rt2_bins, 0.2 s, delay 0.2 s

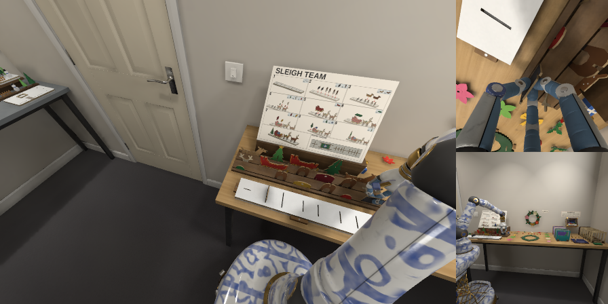R 430 -249 57, 1 1 -100, 100 -2 1, 1, tips 0 -10 146, 6 4 146, -6 4 146. Base. Head 16 48. Camera 16 173 605, 65 19 -74, 28 -96 0

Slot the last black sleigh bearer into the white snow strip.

0 120 156 132 138 115 162 255 128 128 128 128 128 128 128 128 128 128 128 128 128 128
